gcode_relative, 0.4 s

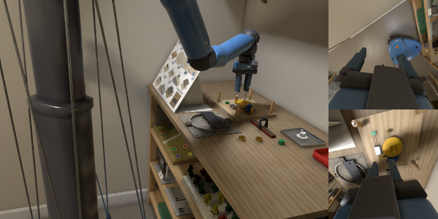R 558 -407 977, 0 0 -100, 64 -77 0, 33. L 338 416 974, 0 0 -100, 0 -100 0, 94. Base. Camera -678 -551 1367, 85 36 -39, 40 -92 4

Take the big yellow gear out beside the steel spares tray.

T1 G91 G1 X34.3 Y-14.1 Z-8.7
